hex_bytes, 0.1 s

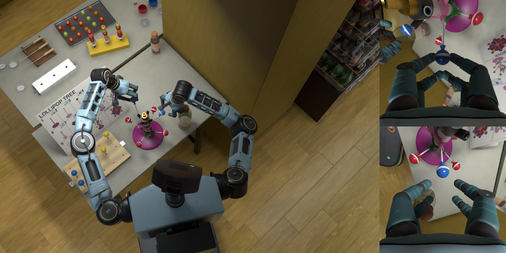R -47 1663 763, -25 96 11, -56 -24 79, 40, tips 18 -28 131, 19 28 131, -19 27 131, -19 -28 131. L -214 1651 813, 49 87 4, -87 48 12, 20, tips 19 18 130, 19 -19 131, -19 -5 126, -19 5 126. Base. Camera 1897, 2 93 37, 100 -3 0

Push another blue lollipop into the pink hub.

808802800800800800A398008008008008008008008008008008008008028047FE800800800F39800800800800800800800800800800800800800800800
